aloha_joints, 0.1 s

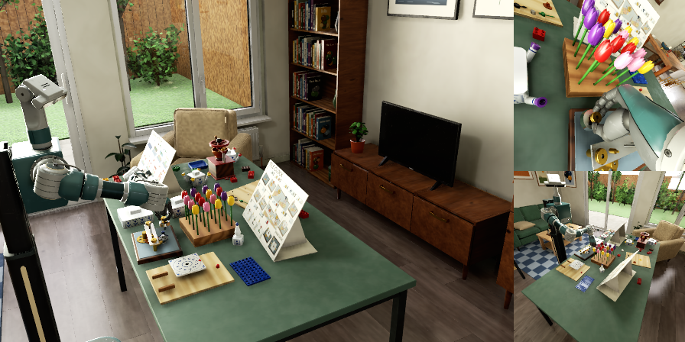R joints 69 7 -97 99 40 -107 129, 462 85 846, -1 2 -100, 80 -60 -2, 14, tips 12 31 124, 23 61 124, 6 59 124, -10 40 60, -21 39 54. Torso joints 705. Base. Camera 90 -1713 1787, 39 84 -38, 90 -43 -4
[1.211, 0.121, -1.699, 1.734, 0.701, -1.873, 2.250, 0.15, 0.012, 0.031, 0.124, 0.023, 0.061, 0.124, 0.006, 0.059, 0.124, -0.010, 0.040, 0.060, -0.021, 0.039, 0.054, 0.705, 0.000, 0.000, 0.000]

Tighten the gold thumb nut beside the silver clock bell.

[1.223, 0.124, -1.710, 1.736, 0.696, -1.854, 2.223, 0.16, 0.013, 0.030, 0.124, 0.023, 0.063, 0.125, 0.006, 0.061, 0.124, -0.010, 0.041, 0.061, -0.021, 0.039, 0.055, 0.705, 0.000, 0.000, 0.000]
